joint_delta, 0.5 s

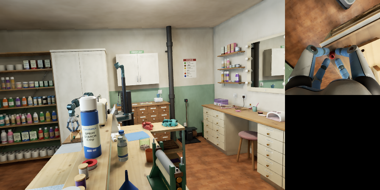R joints 1 -32 49 66 0 65 -53, 651 252 34, 0 0 -100, 10 99 0, 32, tips 0 -26 158, 25 0 157, 0 25 157, -25 0 157. Torso joints 587. Base. Camera 939 2206 564, -53 -84 -10, -84 54 -6

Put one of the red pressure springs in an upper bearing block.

R501501500501497499502495t500503501i502500500m500498501r498500500 B500500500
